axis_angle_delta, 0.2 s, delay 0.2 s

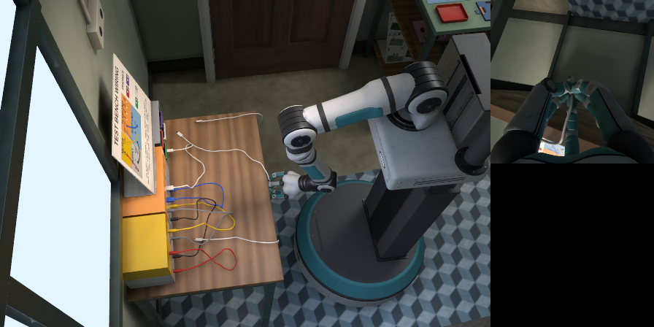R 452 -52 691, 77 -26 -58, 58 67 46, 8, tips 0 -12 146, 9 -3 146, 7 9 146, -8 10 146, -12 -4 146. Base. Camera 626 781 2360, -5 -49 -87, -99 11 0

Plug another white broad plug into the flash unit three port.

position: -0.3 0.0 -1.7; gripper: 0.0; thumb: 0.0 0.5 -0.3; index: -0.6 0.2 -0.4; middle: -0.4 -0.5 -0.4; ring: 0.5 -0.6 -0.4; little: 0.6 0.2 -0.4
